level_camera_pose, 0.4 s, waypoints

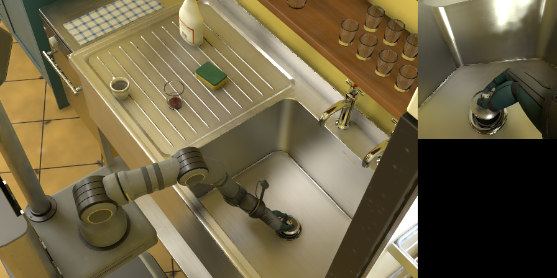R 276 1610 827, 75 60 28, 35 0 -94, 6, tips 13 26 104, 13 53 105, 6 37 56. Camera 2275, 0 81 59, 100 -1 0
R569903457575560528535500406006t500500500i500500500m500500500

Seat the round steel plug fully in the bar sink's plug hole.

R569909458575560528535500406000t500504499i501495499m500500499
